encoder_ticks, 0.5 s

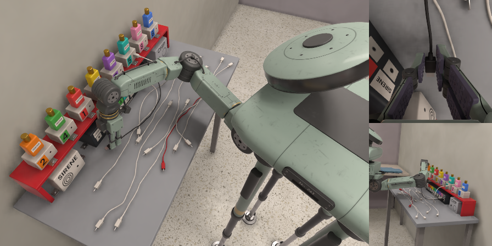R joints 7 101 -73 99 104 -95 1, 580 375 47, -1 16 -99, -100 -7 0, 16. Torso joints 601. Base. Camera -11 538 894, 45 -40 -80, -67 -74 0
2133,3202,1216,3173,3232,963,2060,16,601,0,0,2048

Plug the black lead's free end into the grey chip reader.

2313,3221,1288,3281,3285,930,2172,0,601,0,0,2048
